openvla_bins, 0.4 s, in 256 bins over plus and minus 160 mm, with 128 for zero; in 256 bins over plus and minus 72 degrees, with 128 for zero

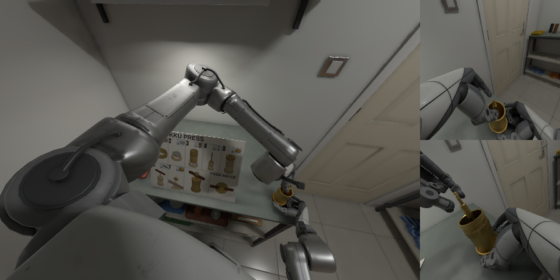R 330 276 656, -47 -16 87, 84 -39 38, 37, tips 13 14 134, 16 87 135, 7 48 68, -11 46 60. L 322 182 568, 36 79 50, -60 61 -52, 20, tips 14 -26 134, 17 -76 135, 7 -47 80, -11 -43 71. Base. Head 32 47. Camera 684, 0 -68 -73

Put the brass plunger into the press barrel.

128 128 128 128 128 128 54 128 128 128 128 128 128 128 128 128 128 128 128 125 112 114 128 128 128 47 128 128 128 128 128 128 128 128 128 128 128 128 128 128 128 128 128
